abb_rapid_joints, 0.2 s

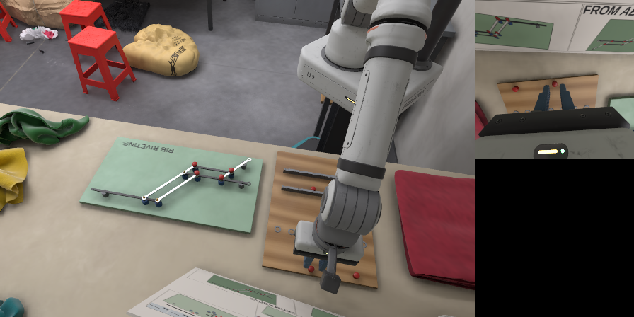R joints -33 54 81 0 45 -5, 594 347 47, 1 0 -100, 63 -78 1, 20. Torso joints 525. Base. Camera 869 408 650, -42 -47 -77, -76 65 2
MoveAbsJ [-33.1,53.7,80.6,-0.4,45.4,-5.4], vmax, fine, tool0;
g_MoveTo 19.9;
Set_torso [524.9];
Set_base [0.0,0.0,0.0];

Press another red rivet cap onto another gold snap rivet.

MoveAbsJ [-33.1,53.6,80.6,-0.3,45.2,-5.4], vmax, fine, tool0;
Set_base [-0.1,0.0,0.0];
